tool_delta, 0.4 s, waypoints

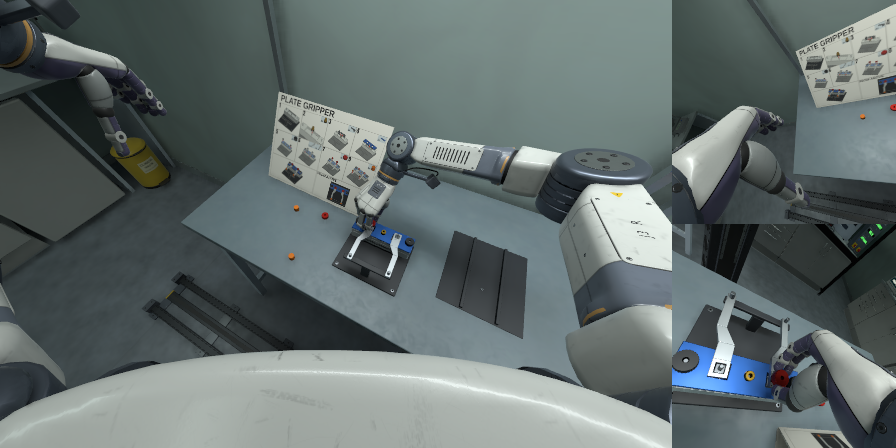R 105 535 382, 1 100 1, -72 1 -69, 17, tips 13 29 124, 24 61 125, 7 62 125, -9 40 60, -21 40 54. L -331 216 354, 0 100 0, -1 0 -100, 96, tips 15 12 123, 21 -106 124, 4 -106 125, -13 -107 122, -28 -104 102. Camera 628, 0 82 58, 100 0 0

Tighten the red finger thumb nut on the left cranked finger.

R501501501499500593485t505515496i499495498m500494497r500501497l500501498 L500500500
